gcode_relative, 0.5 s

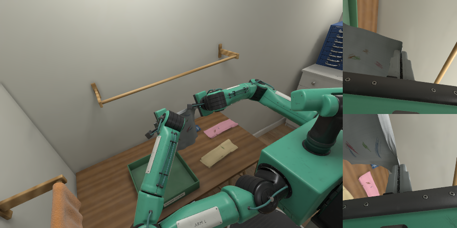R 525 205 1217, 83 1 -56, 56 0 83, 2. L 524 411 1212, 83 1 -55, 55 2 83, 2. Base. Camera -104 595 1730, 74 -30 -60, -46 -88 -13

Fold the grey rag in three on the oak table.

T1 G91 G1 X0.0 Y0.0 Z0.0 A0.0 B0.0 C0.0 S3.0
T2 G91 G1 X0.0 Y0.0 Z0.0 A0.0 B0.0 C0.0 S2.9
